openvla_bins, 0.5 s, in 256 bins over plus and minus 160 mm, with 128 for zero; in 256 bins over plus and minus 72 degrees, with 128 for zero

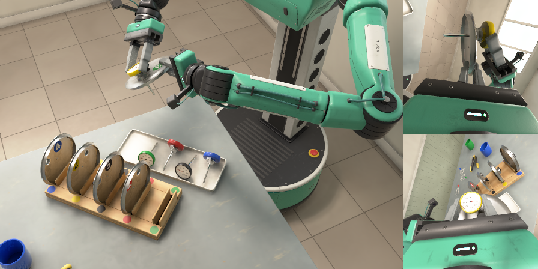R -169 -172 1157, -20 97 -13, -66 -3 75, 51. L -96 -183 1178, -63 -32 71, -26 -77 -58, 11. Camera 1095, 1 -63 -77

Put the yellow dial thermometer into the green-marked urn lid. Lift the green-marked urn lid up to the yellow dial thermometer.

128 129 128 128 128 128 95 128 128 128 128 128 128 0
